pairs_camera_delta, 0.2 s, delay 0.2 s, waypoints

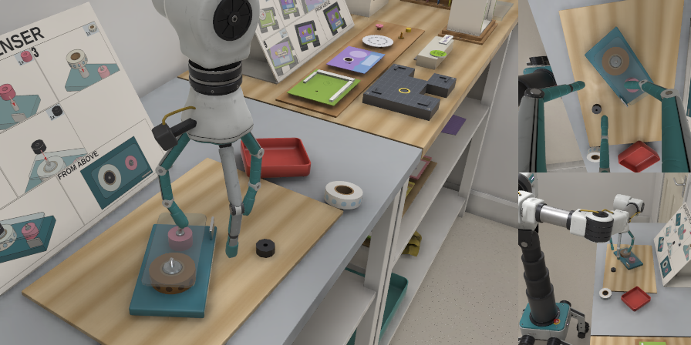R -51 69 802, -1 83 56, -33 -53 78, 86, tips 0 -50 199, 43 25 200, -42 24 199. Camera 592, 2 -83 -56

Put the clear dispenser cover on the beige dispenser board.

position x=-60 y=+29 z=-25 rotation rx=-0.1 ry=+17.4 rz=+12.2 grip=+22 thumb thumb_x=+0 thumb_y=-10 thumb_z=+0 index index_x=+10 index_y=+5 index_z=+0 middle middle_x=-10 middle_y=+6 middle_z=+0
